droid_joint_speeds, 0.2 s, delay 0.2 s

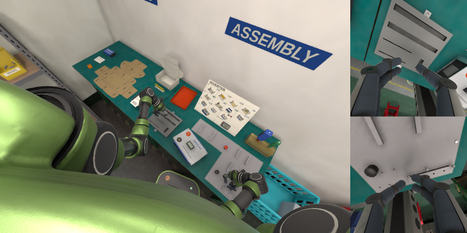R joints 37 -21 97 32 -93 85, 241 -290 65, -25 3 -97, -48 -87 10, 12, tips 0 -15 145, 12 14 147, -12 14 146. L joints 20 12 77 39 -101 77, 517 307 149, 0 -1 -100, 5 -100 1, 30, tips 0 24 146, 12 -23 146, -12 -23 146. Torso joints 810. Base. Camera 94 24 1015, 45 18 -87, 36 -93 0

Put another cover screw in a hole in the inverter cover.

[0.23, 0.08, -0.13, -0.09, -0.08, -0.18, 0.91, 0.000, 0.000, 0.000, 0.000, 0.000, 0.000, 0.000, 0.000, 0.000, 0.00, 0.00, 0.00, 0.00, 0.00, 0.00, 0.76, 0.000, 0.000, 0.000, 0.000, 0.000, 0.000, 0.000, 0.000, 0.000, 0.000, 0.000, 0.000, 0.00]
